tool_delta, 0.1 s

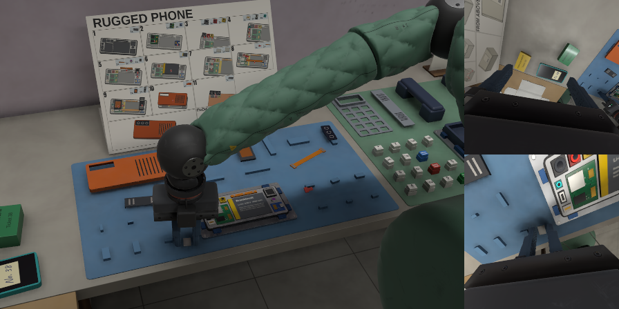R -54 732 638, 0 100 0, 99 0 11, 22. L -490 509 589, 0 100 0, 88 0 47, 110. Camera 1506, 3 64 77, 100 -4 0

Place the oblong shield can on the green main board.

R500500500501499500488 L500500500
